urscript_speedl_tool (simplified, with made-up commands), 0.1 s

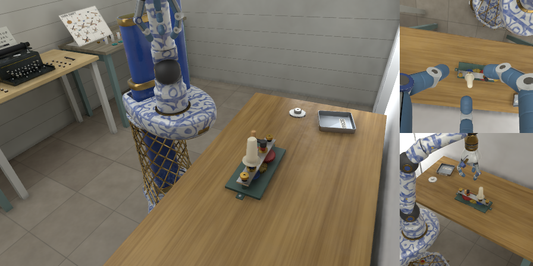R -117 189 749, 0 100 0, 79 0 61, 52, tips 0 -34 147, 29 17 147, -29 17 147. Base. Camera 1504, -5 57 82, 100 8 0

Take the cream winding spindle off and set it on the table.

speedl(in_tool([-0.051, 0.032, 0.014, 0.00, 0.00, 0.26]), a=5)
rq_move(162)
set_thumb([0.000, 0.000, 0.000])
set_index([0.000, 0.000, 0.000])
set_middle([0.000, 0.000, 0.000])
set_base([0.000, 0.000, 0.00])
